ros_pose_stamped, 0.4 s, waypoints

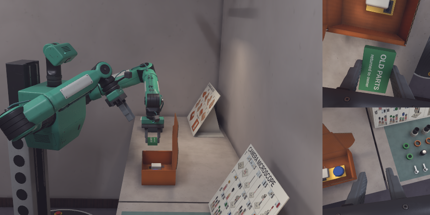R 551 -317 344, 58 0 -81, 14 -98 10, 34. L 548 62 113, 0 0 -100, -97 -26 0, 49. Base. Camera 968 -1653 757, -21 94 -26, 98 22 2
right_pose: {position: {x: 0.5509, y: -0.3174, z: 0.3445}, orientation: {x: 0.949, y: 0.085, z: 0.303, w: 0.027}}
right_gripper: {position: 0.0344}
left_pose: {position: {x: 0.5482, y: 0.0620, z: 0.1131}, orientation: {x: -0.794, y: 0.607, z: 0.002, w: 0.001}}
left_gripper: {position: 0.0489}
base: {forward: 0.0000, left: 0.0000, turn_left: 0.000}

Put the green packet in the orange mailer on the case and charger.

right_pose: {position: {x: 0.5510, y: -0.3181, z: 0.3440}, orientation: {x: 0.949, y: 0.085, z: 0.303, w: 0.027}}
left_pose: {position: {x: 0.6013, y: -0.0896, z: 0.1122}, orientation: {x: -0.789, y: 0.614, z: 0.000, w: 0.000}}
left_gripper: {position: 0.0464}
